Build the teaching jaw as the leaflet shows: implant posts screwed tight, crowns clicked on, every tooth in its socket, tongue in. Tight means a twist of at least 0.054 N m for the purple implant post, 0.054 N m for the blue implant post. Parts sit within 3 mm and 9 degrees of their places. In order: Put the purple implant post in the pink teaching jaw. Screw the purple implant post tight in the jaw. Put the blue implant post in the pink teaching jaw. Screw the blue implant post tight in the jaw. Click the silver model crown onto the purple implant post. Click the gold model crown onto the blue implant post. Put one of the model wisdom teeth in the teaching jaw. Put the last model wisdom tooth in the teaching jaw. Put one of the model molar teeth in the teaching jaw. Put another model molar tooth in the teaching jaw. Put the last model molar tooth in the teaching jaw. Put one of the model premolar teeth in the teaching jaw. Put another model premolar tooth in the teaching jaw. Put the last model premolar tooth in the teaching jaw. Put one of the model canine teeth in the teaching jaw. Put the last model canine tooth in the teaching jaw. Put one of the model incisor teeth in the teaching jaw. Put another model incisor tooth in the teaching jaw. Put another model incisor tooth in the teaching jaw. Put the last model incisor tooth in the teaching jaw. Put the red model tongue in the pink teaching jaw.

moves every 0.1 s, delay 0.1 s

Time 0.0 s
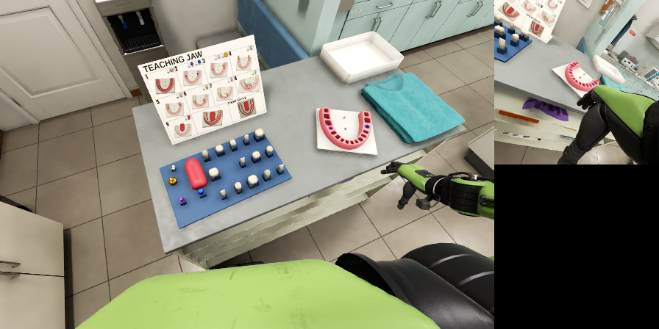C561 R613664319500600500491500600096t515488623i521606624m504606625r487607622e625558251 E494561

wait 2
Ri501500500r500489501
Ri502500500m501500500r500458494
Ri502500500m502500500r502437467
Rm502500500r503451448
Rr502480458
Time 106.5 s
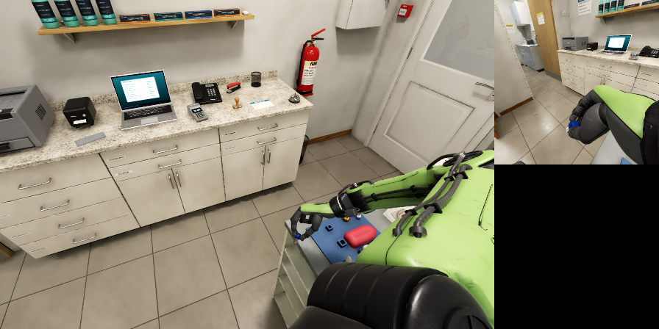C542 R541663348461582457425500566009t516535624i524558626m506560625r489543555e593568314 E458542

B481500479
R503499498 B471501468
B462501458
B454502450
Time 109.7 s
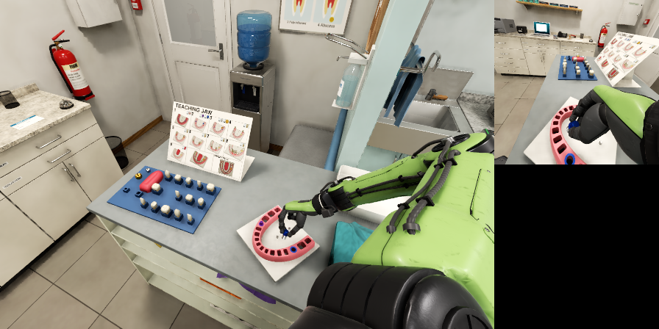C542 R530665353476592470430505571009t515534625i524558626m506559625r489543555e589562320 E458542

R486503503511512489500
R494503500511514489500
R501502497510515489500
R508502494509517489500
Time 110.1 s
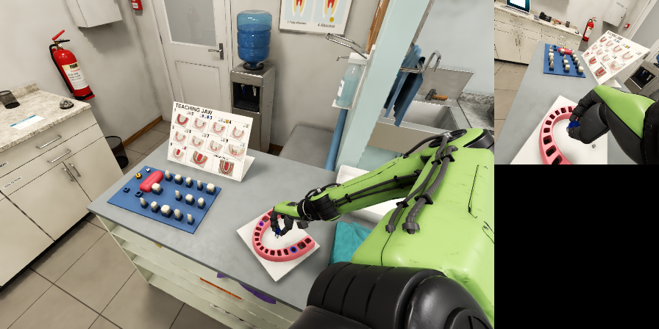C542 R526667354486598486444504582009t515534625i524558626m506559625r489543555e588562320 E458542

R514503490508520490500
R523504485506524491500
R528507482505525492500
R524516484503519496500
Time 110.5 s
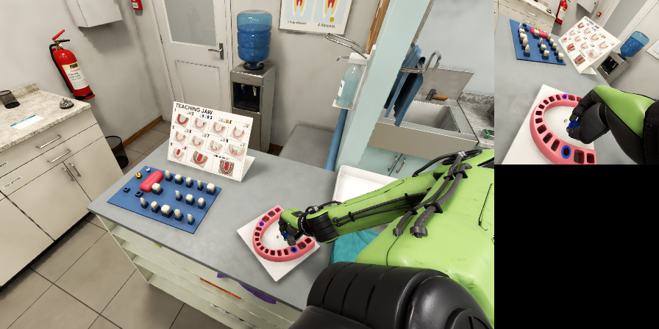C542 R536669348499600500477500597009t515534625i524558626m506559625r489543555e596572310 E458542

R515524489501511500500
R506519495500505501500
hold
hold
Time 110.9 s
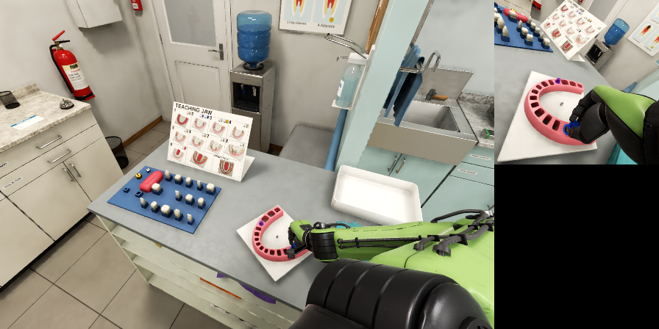C542 R539676346499600500488499599009t515534625i524558626m506559625r489543555e599586296 E458542

hold
hold
hold
hold
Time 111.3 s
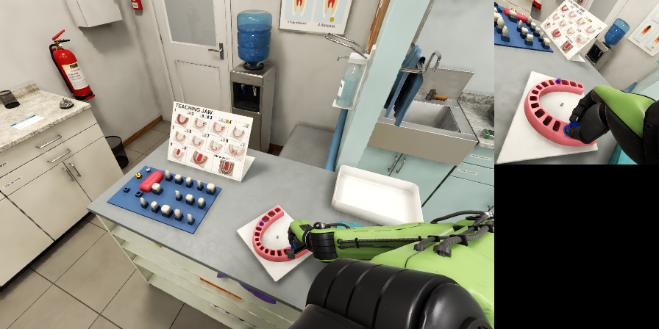C542 R539676345499600500488499599009t515534625i524558626m506559625r489543555e599586296 E458542

R500500500
hold
R500501501
hold
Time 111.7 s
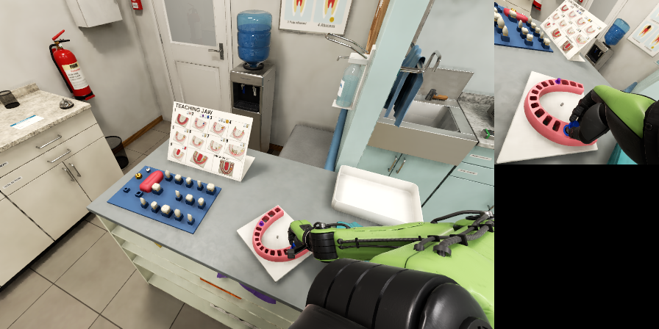C542 R539676346499600500488499599009t515534625i524558626m506559625r489543555e599586295 E458542

hold
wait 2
R500500500
R500502500
R500504500
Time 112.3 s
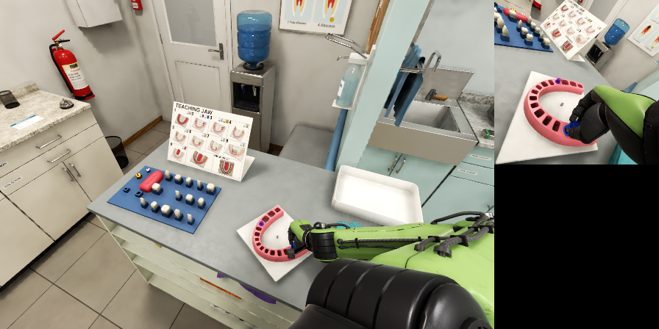C542 R539676346499600501488499599009t515534625i524558626m506559625r489543555e599587295 E458542

R500505500500500501500
R500505500
R500505500
R500505500
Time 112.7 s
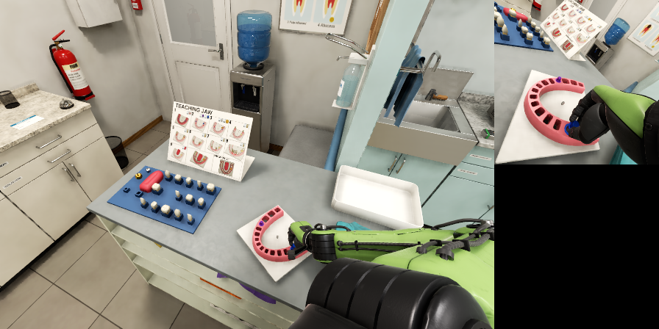C542 R540678346498600501488499599009t515534625i524558626m506559625r489543555e599589293 E458542

R500503500
hold
hold
hold
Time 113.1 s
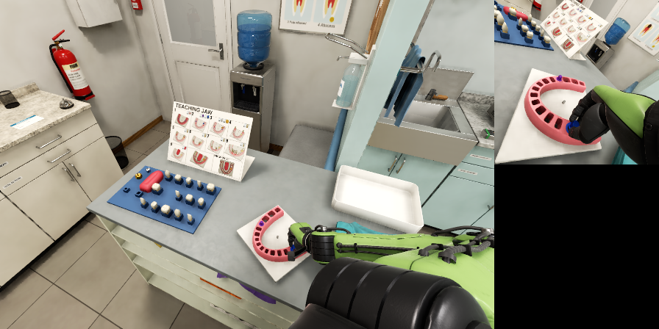C542 R540680346498600501488499599009t515535625i524558626m506560625r489543555e599591291 E458542

hold
R500499500500508500500
R499498500501517499500
R499499500500530498500
R499499501499542499500
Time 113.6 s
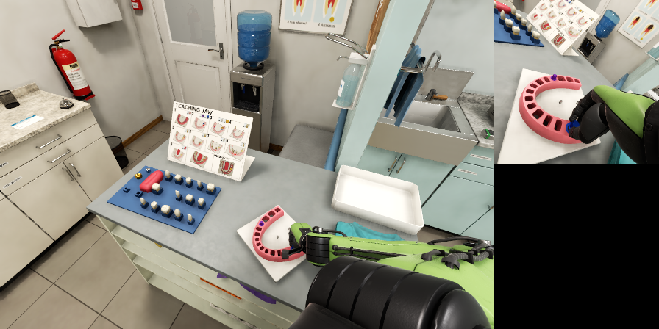C542 R540680346499600501505499600009t515535625i524558626m506560626r489543555e597596288 E458542

R499498501498547500500
R499499501498547500500
R500499501498547500500
R500499501500547500500
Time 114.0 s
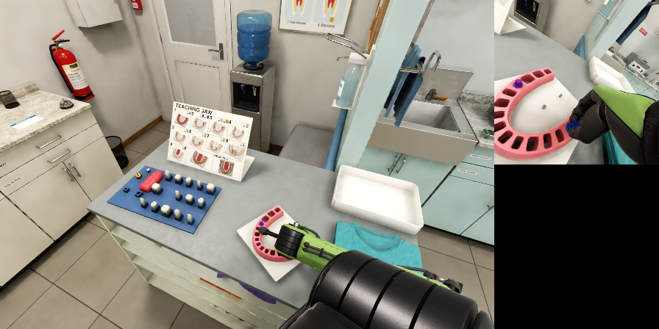C542 R539680346499600499574502567009t514535625i524558626m506560626r489543555e578620283 E458542

R500499500503548500500
R499499499505545499500
R499499499504528499500
Rt503513496i498491497m500490495
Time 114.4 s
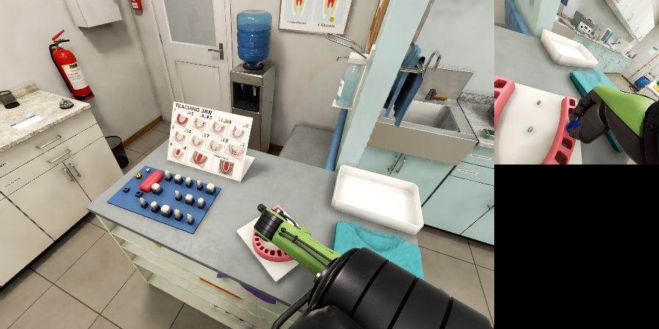C542 R539680346500600503599499516009t514535624i524558626m506561626r489543555e566627286 E458542

hold
hold
R499499500500499500500t502510497i498493498m500492497
Rt501503499i499498499m500497499
R499499500500498500500t500499500i500501500m500501500
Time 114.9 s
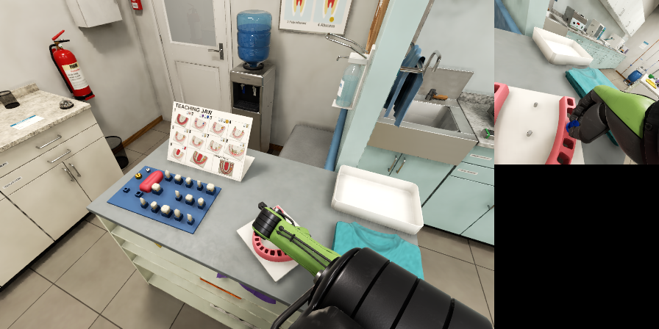C542 R539680346500600504599499513010t515535624i524559626m507561626r489543555e564628287 E458542

R500499501499494500500t500498500i500502500m500502500
R501499501497478501500t500496500i500502500m500503500
R501499501495460501500t500495500i500503500m500504500
R501499500497451501500t500494500i500505499m500506499r500498504
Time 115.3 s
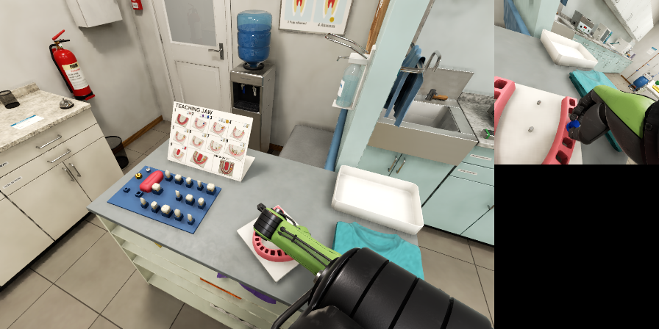C542 R539680346500600501596500527015t515533624i524562626m507563626r489543555e568626286 E458542

R501500499500449501500t500496500m500502499r501497506
R500501499502449500500r501497507
R499501499502449499500r500499506
R500500499502449500500r500500504
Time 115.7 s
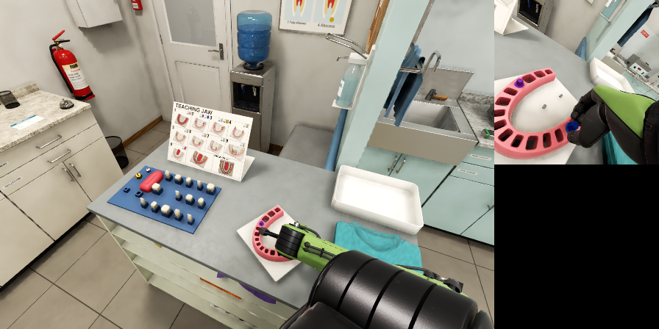C542 R539680346500600499552501585024t515528624i524566625m507567625r490540561e585614283 E458542

R501500499501449502500i500499500
R500500500499450501500r500500501
R499500500498450499500r500500501
R499500501500449498500
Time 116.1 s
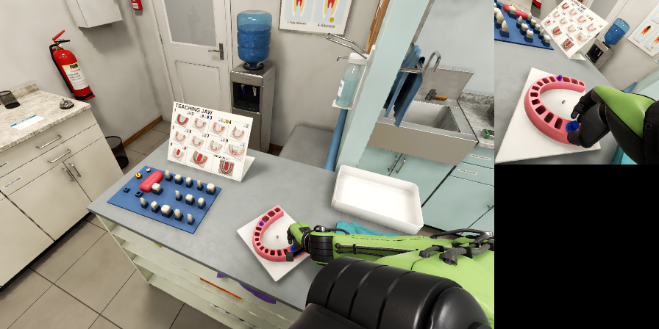C542 R539680346500600501470499595024t515527624i524566625m507567625r490540565e599584296 E458542

R500500500502453499500
R501499499502471500500
R501499499500490500500
hold
